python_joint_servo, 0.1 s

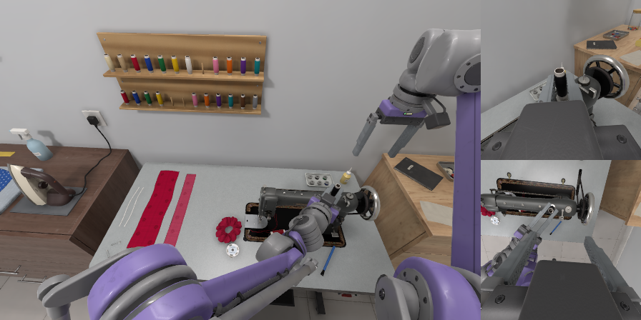R joints 18 15 56 3 82 -18, 442 -317 433, 0 0 -100, 0 -100 0, 80. L joints -46 19 131 -51 12 47, 457 -285 243, 77 -59 -24, -61 -80 0, 17. Torso joints 277. Camera 39 5 795, 69 5 -72, 7 -100 0
right.servo_j([0.316, 0.261, 0.977, 0.045, 1.433, -0.319])
right.gripper.move(0.080)
left.servo_j([-0.795, 0.328, 2.283, -0.890, 0.205, 0.815])
left.gripper.move(0.017)
torso.move(0.277)

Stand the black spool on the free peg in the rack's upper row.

left.servo_j([-0.796, 0.317, 2.269, -0.893, 0.206, 0.818])
left.gripper.move(0.000)
